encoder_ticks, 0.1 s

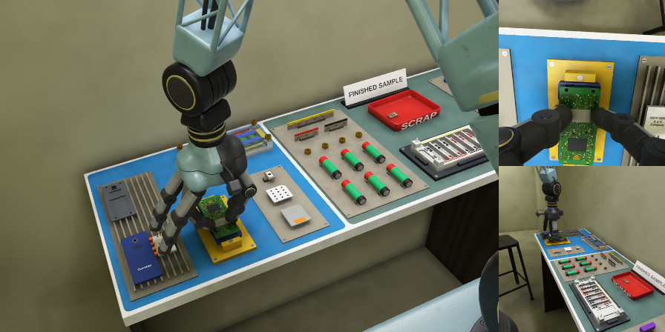R joints -4 39 11 121 -19 21 -60, 595 121 55, 0 0 -100, 0 100 0, 20, tips 0 -22 176, 30 111 168, 0 20 178, -30 110 168. Torso joints 549. Base. Camera -24 287 670, 73 -28 -62, -40 -91 -7
2008,2495,2172,3423,1830,2291,1366,20,0,-22,176,30,111,168,0,20,178,-30,110,168,549,0,0,2048

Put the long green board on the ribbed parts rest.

2009,2490,2174,3425,1831,2293,1365,5,0,-19,174,30,111,168,0,16,176,-30,110,167,549,0,0,2048
